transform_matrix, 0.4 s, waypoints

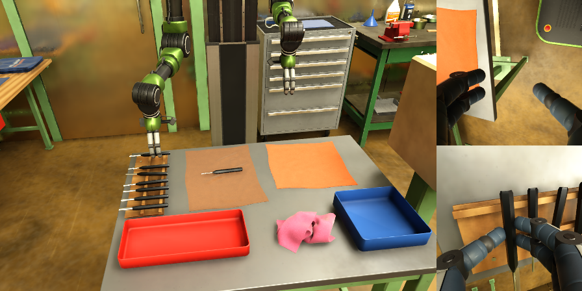R 446 -290 904, 28 4 -96, 95 12 28, 8, tips 0 -12 145, 12 13 146, -12 13 147. L 169 222 1019, 32 0 -95, -95 0 -32, 55, tips 0 37 146, 12 -36 147, -12 -36 147. Base. Camera 1425 -12 1560, -84 -4 -54, -3 100 -4
right matrix: -0.126 0.952 0.278 0.446 0.992 0.120 0.037 -0.290 0.002 0.280 -0.960 0.904; gripper: 0.008; thumb: 0.000 -0.012 0.145; index: 0.012 0.013 0.146; middle: -0.012 0.013 0.147
left matrix: 0.000 -0.946 0.324 0.169 -1.000 0.002 0.004 0.222 -0.005 -0.324 -0.946 1.019; gripper: 0.055; thumb: 0.000 0.037 0.146; index: 0.012 -0.036 0.147; middle: -0.012 -0.036 0.147
base: 0.000 0.000 0.000

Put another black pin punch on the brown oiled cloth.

right matrix: -0.140 0.944 0.298 0.471 0.990 0.132 0.046 -0.133 0.004 0.302 -0.953 0.913; gripper: 0.000; thumb: 0.000 0.002 0.139; index: 0.012 0.001 0.141; middle: -0.012 -0.001 0.141
